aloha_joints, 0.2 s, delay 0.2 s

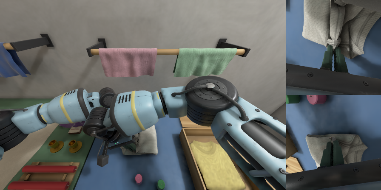R joints 127 -12 -108 84 -80 98 -89, 401 46 45, 0 -45 -89, -5 89 -45, 3. L joints 107 33 -85 97 92 -65 -116, 525 51 44, 1 -46 -89, -5 89 -46, 6. Torso joints 367. Base. Head 0 38. Camera 215 0 481, 79 0 -61, 0 -100 0
[1.874, 0.576, -1.479, 1.696, 1.601, -1.137, -2.025, 0.06, 2.209, -0.214, -1.892, 1.467, -1.388, 1.712, -1.555, 0.03, 0.367, 0.000, 0.000, 0.000, 0.001, 0.661]

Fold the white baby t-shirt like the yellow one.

[1.857, 0.591, -1.478, 1.697, 1.599, -1.123, -2.044, 0.06, 2.194, -0.235, -1.901, 1.434, -1.394, 1.710, -1.562, 0.00, 0.367, 0.000, 0.000, 0.000, 0.001, 0.663]
